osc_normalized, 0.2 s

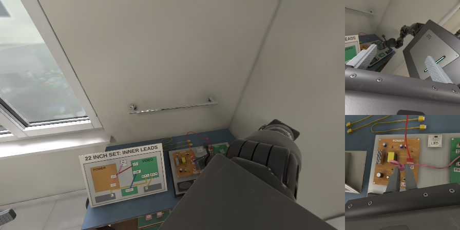R 278 -443 135, 61 -20 -77, -34 -94 -2, 12. L 310 128 534, -26 -96 -7, -90 21 38, 110. Base. Head -46 38. Camera 111 -63 785, 55 -56 -61, -72 -70 0

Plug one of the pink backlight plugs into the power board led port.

[-0.038, 0.055, -0.089, -0.044, -0.087, -0.212, 1.00, 0.000, 0.000, 0.000, 0.000, 0.000, 0.000, -1.00, 0.000, 0.000, 0.000, 0.000, 0.000]
